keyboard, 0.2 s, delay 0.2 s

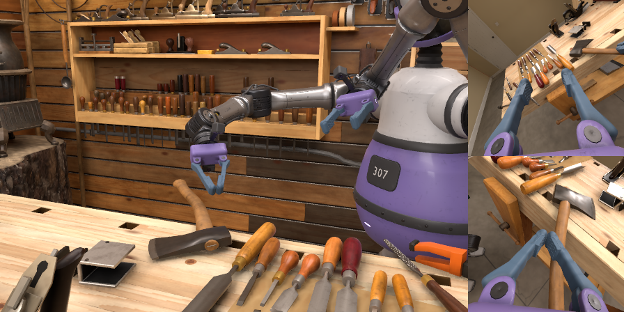R -43 315 973, 19 56 -81, -98 3 -21, 0. L 231 162 952, -53 31 -79, -76 25 61, 54. Camera 373, 0 24 97, 100 0 0

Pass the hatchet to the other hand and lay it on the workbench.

R> a1 f17 w4
